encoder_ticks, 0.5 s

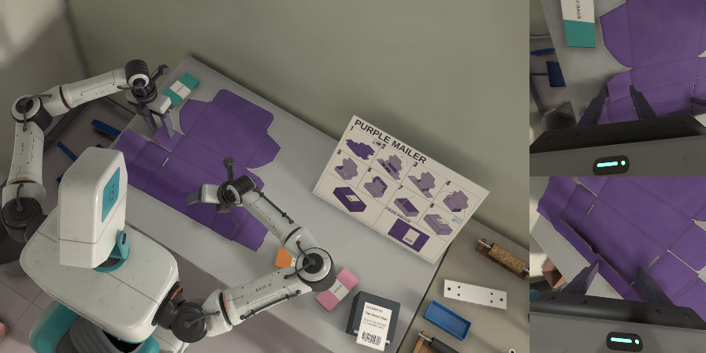R joints 115 42 -118 118 112 -49 34, 393 -63 33, 1 43 -90, 51 -78 -36, 89. L joints 83 39 -72 85 -87 93 46, 523 173 49, 0 -23 -97, 1 -97 23, 56. Torso joints 216. Base. Camera -180 -405 1686, 40 13 -91, 49 -87 9
3355,2526,705,3390,3326,1492,2430,89,2994,2493,1224,3013,1059,3111,2573,56,216,0,0,2048

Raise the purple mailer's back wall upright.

3327,2527,697,3379,3321,1509,2410,90,2956,2512,1228,3012,1060,3070,2545,56,215,0,0,2048
